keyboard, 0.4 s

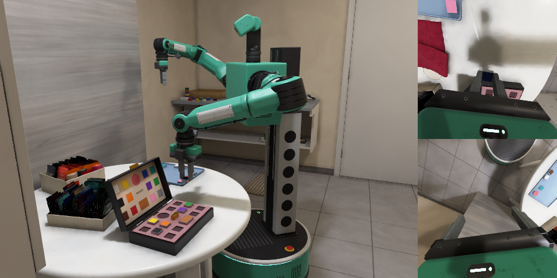R -263 150 1893, 0 100 0, 24 0 -97, 110. L -90 437 1134, 0 100 1, 87 1 -48, 25. Base. Camera 1258, 0 25 97, 100 1 0

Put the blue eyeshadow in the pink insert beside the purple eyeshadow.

L> a22 f14 s92 q3 x5
